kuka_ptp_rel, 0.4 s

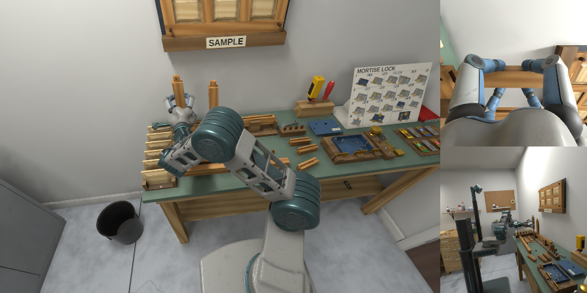R joints 26 -87 45 104 72 -26 100, 708 216 172, 100 3 -1, 3 -71 71, 53, tips 0 -35 156, 35 0 156, 0 37 156, -36 0 157. Torso joints 556. Base. Head -9 49. Camera 18 151 656, 65 -10 -75, -15 -99 0

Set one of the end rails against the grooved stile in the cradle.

PTP_REL {A1 0.11, A2 -0.07, A3 0.47, A4 -0.07, A5 0.42, A6 -0.45, A7 0.52}
GRIP(37.5)
SET_ring({ring_x 0.9, ring_y 0.0, ring_z 0.0})
